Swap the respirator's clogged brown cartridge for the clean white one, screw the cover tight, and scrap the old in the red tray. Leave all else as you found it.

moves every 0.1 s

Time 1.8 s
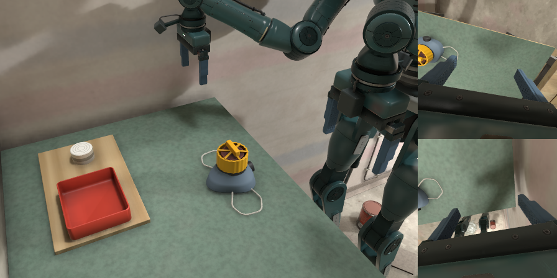C538 R492624480500600500457500590110e561597474 L562603371499600500544501410110e633552344

hold
R499499499
R496495493499498502500
R490489484498496505500e496496500
R484481473498493507500e493493501
R480474464497491509500e490490501
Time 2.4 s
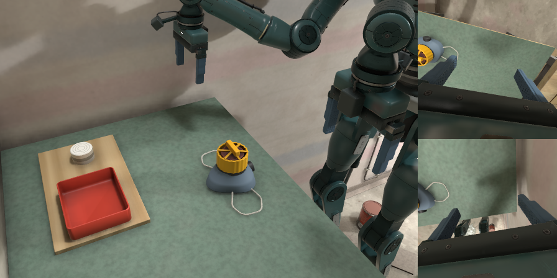C538 R488619474495600498452499588110e559595474 L562603371499600500544501410110e633552344

R478468455496489511500e488487500
R480463446495487512500e486484501
R484460440495486512500e486481501
R489461438495485511500e485479501
R495464438496485510500e485478502
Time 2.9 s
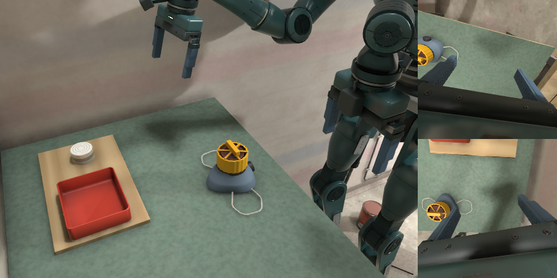C538 R479601446477597488433493574110e552586475 L562603371499600500544501410110e633552344

R501470442497486507500e485476503
R505477448499488505500e486475503
R507485457500490503500e487476504
R507492467501493501500e487476505
R505497477501497499500e489477505
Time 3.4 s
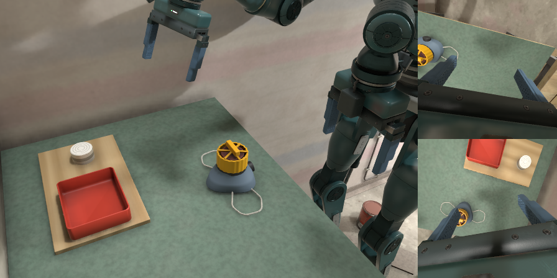C538 R481591421472595483421487560110e545573476 L562603371499600500544501410110e633552344

R502501486501500498500e490479506
R499503493501502497500e491479505
R497504499502504497500e493480505
R495503504501505497500e494484504
R494502505501504498500e497488505
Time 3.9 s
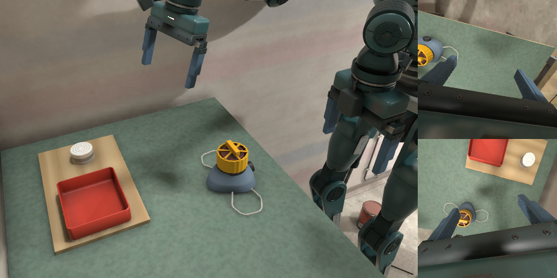C538 R480592418476596488423488563110e541562479 L562603371499600500544501410110e633552344

R495501506500504498500e496491503
R496501504500503499500e498495503
R498500502
hold
hold
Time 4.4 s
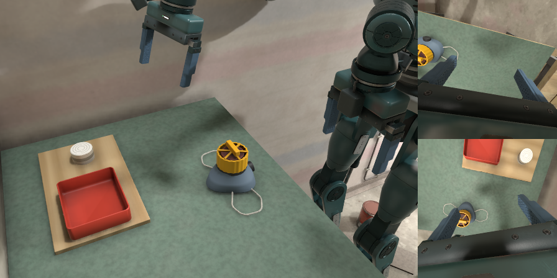C538 R479593420477597489425489566110e540560480 L562603371499600500544501410110e633552344

hold
B500502498
B500508493
B499516486
B499524480
B499529476
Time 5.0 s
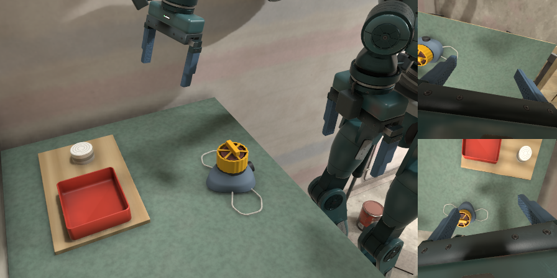C538 R479593421476597490427489568110e543560478 L561603369499600500541501409110e631552339

B499531475
B499529476
B499524479
B499517485
B499509492
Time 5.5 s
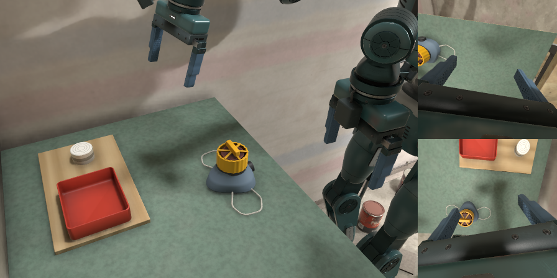C538 R482593421476597492433489574110e549560474 L559603363499600500533501406110e626552328

hold
hold
hold
hold
hold
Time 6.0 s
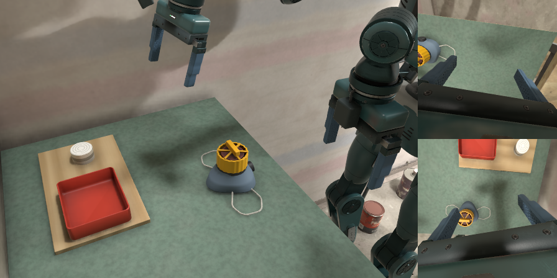C538 R482593421476597492434489574110e550560474 L559603363499600500533501405110e626552328

R507507500497501502500
R515514500495503504500
R521522502493504506500
R527525500492504508500
R532529501491505509500 L498501502500498500460
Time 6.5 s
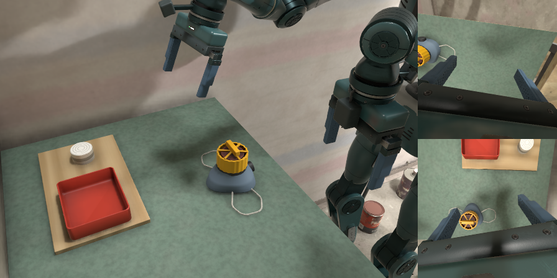C538 R491601421467593485438491578110e550581484 L559603363499600500533501405110e626552328

R536532501490505510500 L491505511500490500460
R538535501489505511500 L482509521500481500460
R538536501489505512500 L473514531499472500460
R538535501489506512500 L468516537499465500460
R538535501489506512500 L466518540499462500462
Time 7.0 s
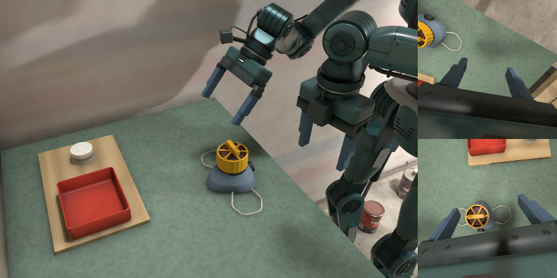C538 R511618421446580472448495585110e565609499 L549608375500600500566500425069e612555335

R537537501490505512500 L465518540500462501500
R531538501492504511500 L465518540500462501500
R525540500494503509500e531521521 L465518540500462501500
R519541501495503508500e527515518 L465517540499462501500
R515541501495503507500e526513514 L465518540500462501500
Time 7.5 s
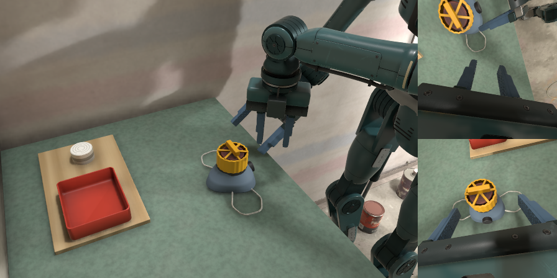C538 R526638422431564466455499589110e583623510 L531617396500600499599500484040e593560355

R513537501496502506500e523510510 L465517541500462501500
R510529501498501504500 L467517538500464501500
R505516500499501502500 L473513531500471501500
L480509522500479501500
L489505511500489501500
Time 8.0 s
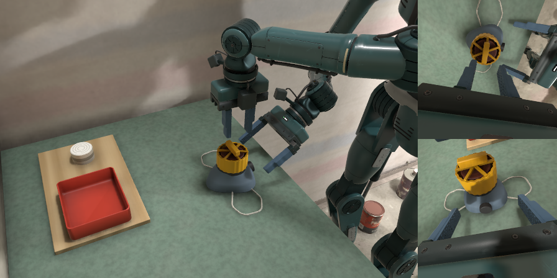C538 R530650422426557466458500591110e590626513 L516625414501600500592499540040e582564379

hold
hold
hold
hold
R500500501
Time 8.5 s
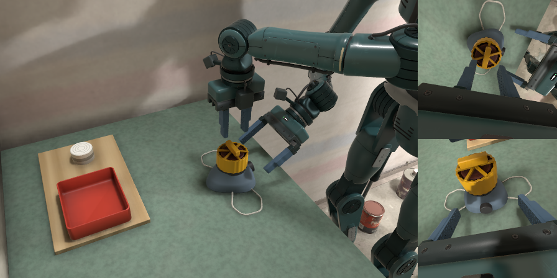C538 R530650422426558466458500591110e590626513 L515626415500600500591500542040e581564380

R499500501
hold
hold
R499501499 L500500500500500500494
R492504495 L500502500
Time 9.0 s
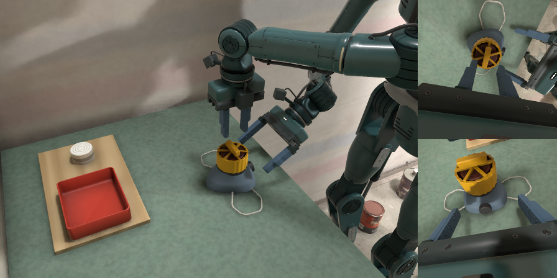C538 R530650422426558465458500591110e590626513 L515626415500600500591500542034e581564380

R485507489 L500505500
R481509486500501500500 L499508499
R481510486 L499508499
R485510490 L500508499
R489509494 L500508500
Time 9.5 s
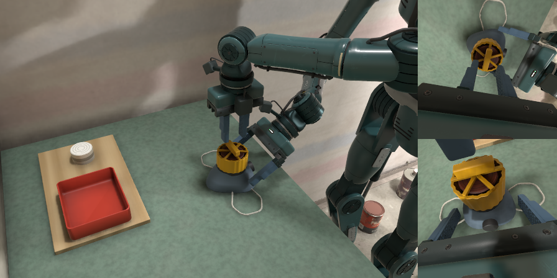C538 R521655415425557466459500591110e587625505 L515629414500600500591500542034e582566381

R492508496 L500507500
R494507497 L500505500
R496504498
R499502499500500500460
R500501500500500500460
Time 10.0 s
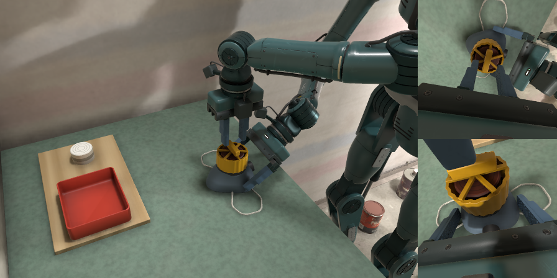C538 R518657414425557466459500591107e586624503 L515631414500600500591500542034e582567381

R500502500500500500460
R500502500500500500490
R500502500500500500490
R500502500500500500490
R500502500500500499490
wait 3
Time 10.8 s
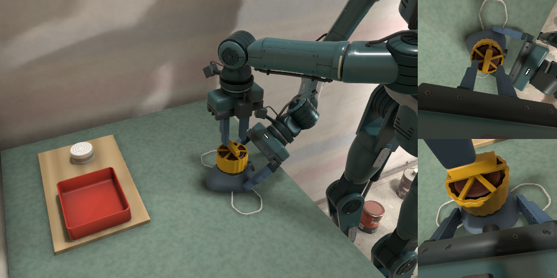C538 R518657414425557466459500591105e586624503 L515631414500600500591500542034e582567381

L499507500500500500497
L499514500
L500516500
L500513500500500500469
L500508500
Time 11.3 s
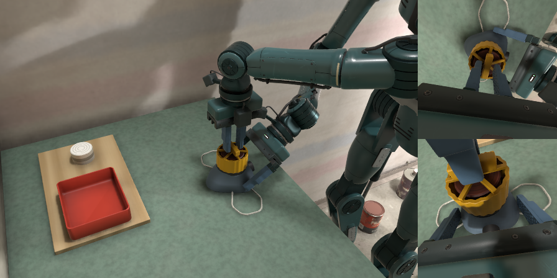C538 R518657414425557466459500591106e586624503 L515637414500600500591500542018e582569383

L499503499500498500500
L499501499500489500500
L500501500500477500500
L500501500500461500500
L500501500500450500500
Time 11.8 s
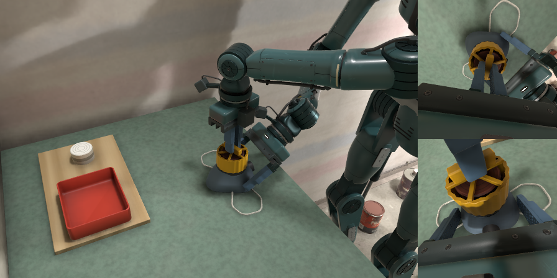C538 R518657414425557466458500591106e586624503 L515637414500600500573500568011e582570383

L500501500499444501500
L500501500499443501500
L500501499500443500500
L500501499500443500500
L500501499499444500500
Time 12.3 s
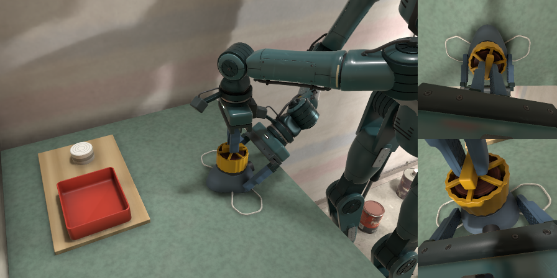C538 R518657414425557466458500591106e586624503 L515637414500600500481500598011e582570383

L500501499499444500500
L500501499499444501500
L500501499499444501500
L500501499499443500500
L499501499499444500500
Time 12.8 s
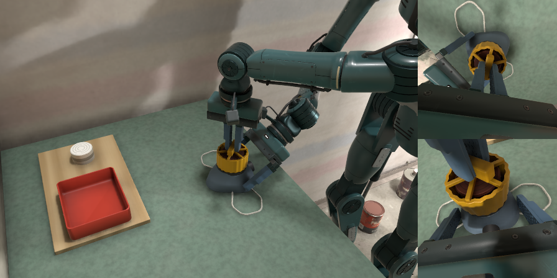C538 R518657414425557466458500591106e586624503 L515637414500600501403500525011e582571383

L500501499499447500500
L500501499499453500500
L500501499499463500500
L500501499499475500540
L500501499499496500540
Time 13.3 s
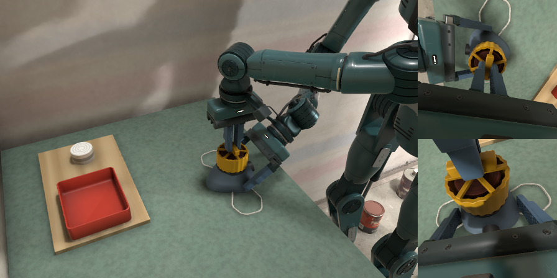C538 R518657414425557466458500591106e586624503 L515637414500600501408500461015e582572383

L500501499499517500540
L500499500499537500540
L500499500499550500500
L499500500500555499500
L499500500500556499500
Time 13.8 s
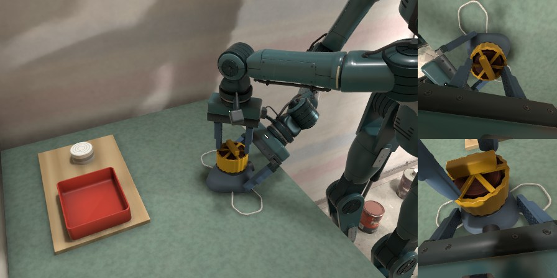C538 R518657414425557466458500591106e586624503 L515637414500600500407500535059e582571383

L500500500500556500500
L500500500501557500500
L500501499501557499500
L499500500500557499500
L499500500500557500500
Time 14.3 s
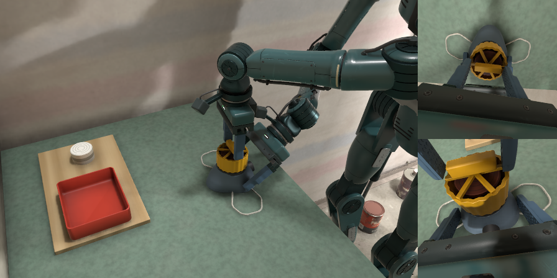C538 R518657414425557466458500591106e586624503 L515637414500600500482500598060e582570383

L499500500500557500500
L500501500500556500500
L500500500500556500460
L500500500500553499460
L500500499500547499460
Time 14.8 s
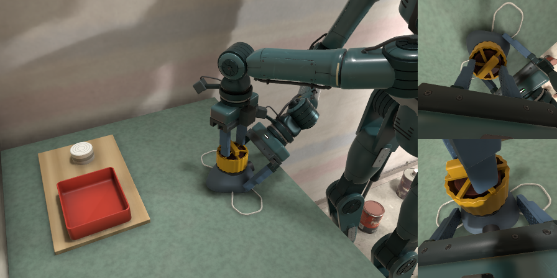C538 R518657414425557466458500591106e586624503 L515637414500600500566500575046e582569383

L500500500501537499460
L499500500501524500463
L499500500500503500500
L500500500500482500500
L500500500500462500500
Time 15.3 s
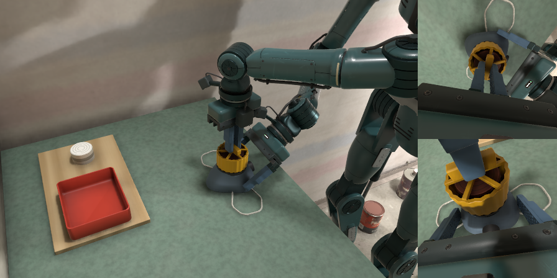C538 R518657414425557466458500591106e586624503 L515637414500600500579500562011e582569383

L500500500500450500500
L500500500499445500500
L500500500499444500500
L500500499499443501500
L500500499499443501500
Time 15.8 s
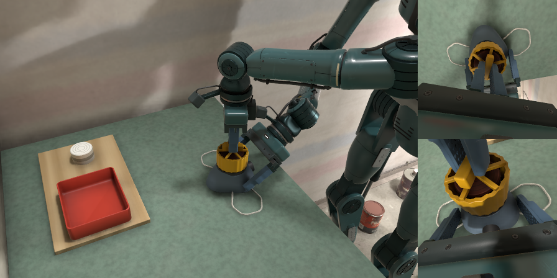C538 R518657414425557466458500591106e586624503 L515637414500600500491500600011e582570383

L500500499499444501500
L499500499499444500500
L499500499499444500500
L500500499499443501500
L500500499499443501500
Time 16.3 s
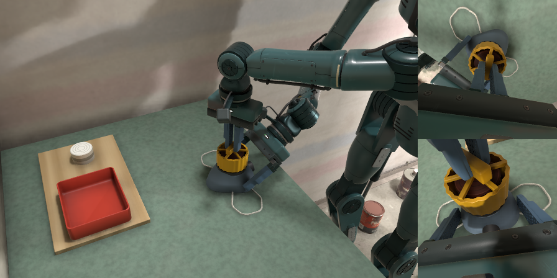C538 R518657414425557466458500591106e586624503 L515637414500600501410500544011e582570383

L500500499499444500500
L500500499499448500500
R500502501 L500500499499453500500
L500500499499463500500
L500500499499474500500
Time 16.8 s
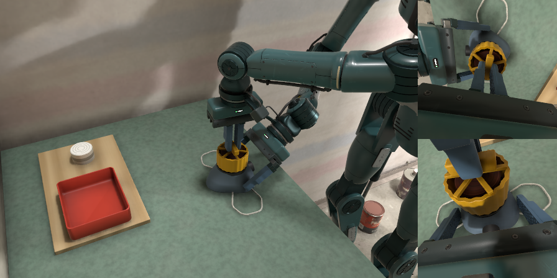C538 R518657414426557466458500591106e586624503 L515637414500600501405500469011e582571382

L500500499498486500500
hold
hold
L500500499499510499540
L500500499499523499540
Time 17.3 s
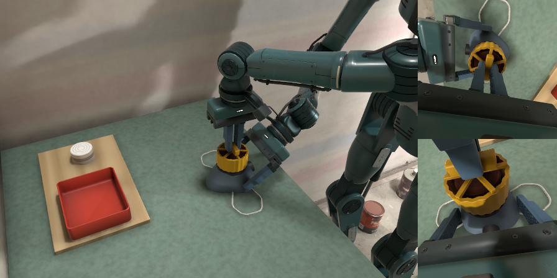C538 R518657414425557466458500591106e586624503 L515637414500600501406500466016e582571383

L500500499499538500540
L500500501500550500539
L500501501500555499500
L500501501500556499500
L500500500500556500500
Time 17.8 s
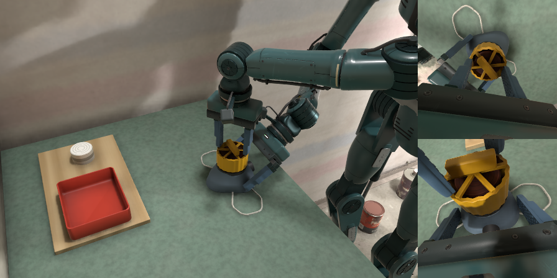C538 R518657414425557466458500591106e586624503 L515637414500600500411500545057e582570383

L500500500500556500500
L500500500500557500500
L500500500501557499500
L500500500501557499500
L500500500500557500500
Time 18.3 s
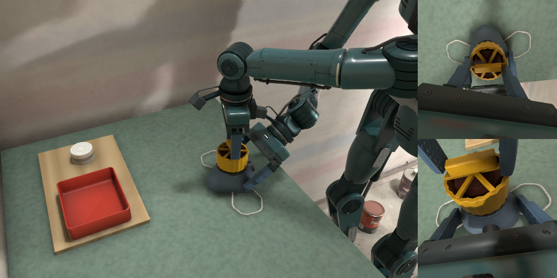C538 R518657414425557466458500591106e586624503 L515637414500600500502500600060e582569383

L499500500500557500500
L499500499500556500460
L500500500500552499460
L500500500500547499460
L500500500500537500500
